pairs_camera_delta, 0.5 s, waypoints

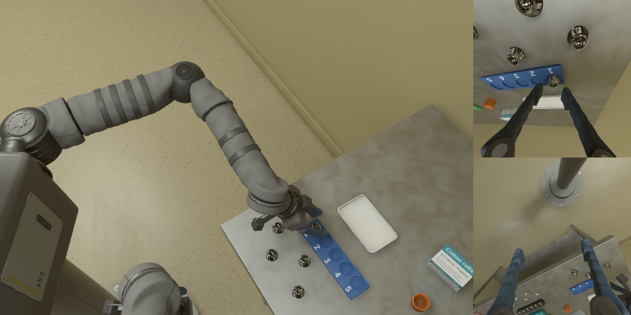R -113 340 923, 9 51 86, -13 -85 52, 124. L 209 169 1185, 57 36 74, -14 -85 52, 42. Camera 1168, -9 -51 -86

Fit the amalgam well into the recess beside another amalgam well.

R: position x=+0 y=+0 z=+0 | L: position x=+2 y=+10 z=+17 rotation rx=-0.1 ry=-0.3 rz=-0.2
